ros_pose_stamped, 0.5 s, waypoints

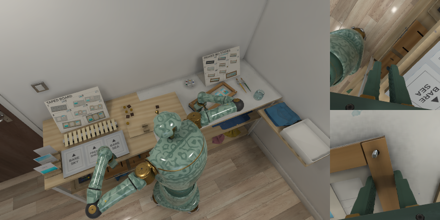R 206 -501 36, 1 -1 -100, 18 98 -1, 29. L 342 328 146, 0 0 -100, 100 2 0, 14. Base. Camera -210 384 1382, 40 -42 -82, -74 -67 -1
right_pose: {position: {x: 0.2060, y: -0.5007, z: 0.0355}, orientation: {x: 0.092, y: 0.996, z: -0.003, w: 0.007}}
right_gripper: {position: 0.0294}
left_pose: {position: {x: 0.3423, y: 0.3278, z: 0.1464}, orientation: {x: -0.699, y: -0.715, z: -0.002, w: 0.001}}
left_gripper: {position: 0.0139}
base: {forward: 0.0000, left: 0.0000, turn_left: 0.000}

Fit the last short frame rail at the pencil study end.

right_pose: {position: {x: 0.2064, y: -0.5008, z: 0.0351}, orientation: {x: 0.092, y: 0.996, z: -0.003, w: 0.006}}
right_gripper: {position: 0.0444}
left_pose: {position: {x: 0.3427, y: 0.3279, z: 0.1463}, orientation: {x: -0.699, y: -0.715, z: -0.002, w: 0.000}}
base: {forward: 0.0000, left: 0.0001, turn_left: 0.000}
